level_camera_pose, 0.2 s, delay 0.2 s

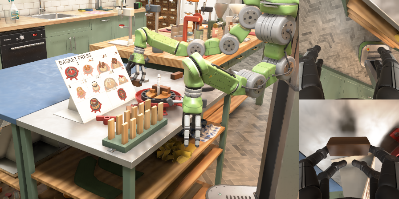R -83 560 1791, -21 96 -20, 70 0 -72, 84, tips 19 -51 146, 18 49 146, -18 13 142, -18 -14 142. L 160 539 1081, 0 100 0, 4 0 100, 126, tips 18 74 147, 18 -74 147, -18 -74 147, -18 74 147. Base. Camera 630, 1 36 93, 100 -2 0
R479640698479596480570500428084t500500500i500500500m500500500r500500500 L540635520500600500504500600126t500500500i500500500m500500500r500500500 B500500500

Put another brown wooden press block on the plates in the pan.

R493627683480596479572500431069t500524497i500465494
